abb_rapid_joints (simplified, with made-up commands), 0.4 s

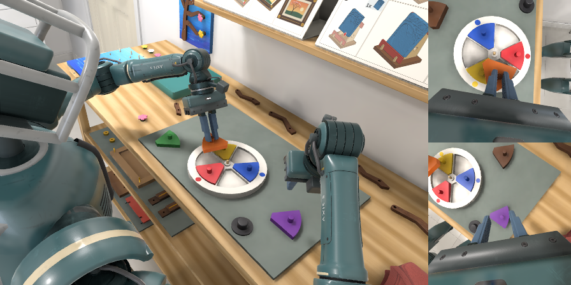R joints 79 53 -51 102 -89 96 -2, 498 -230 141, 28 32 -91, 75 -66 0, 40. L joints 84 34 -68 90 -76 88 -41, 483 68 93, -7 -46 -88, -99 16 -1, 12. Torso joints 245. Base. Camera 29 -480 628, 51 60 -62, 79 -62 5
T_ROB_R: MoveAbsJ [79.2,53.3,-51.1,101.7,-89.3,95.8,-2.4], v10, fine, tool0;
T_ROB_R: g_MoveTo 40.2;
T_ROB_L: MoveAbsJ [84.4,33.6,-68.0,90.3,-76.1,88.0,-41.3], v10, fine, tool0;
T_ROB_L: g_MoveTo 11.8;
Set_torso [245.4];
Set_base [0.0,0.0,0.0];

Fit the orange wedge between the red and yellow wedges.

T_ROB_L: MoveAbsJ [82.5,31.9,-68.1,89.5,-73.8,91.4,-52.9], v80, fine, tool0;
T_ROB_L: g_MoveTo 0.0;
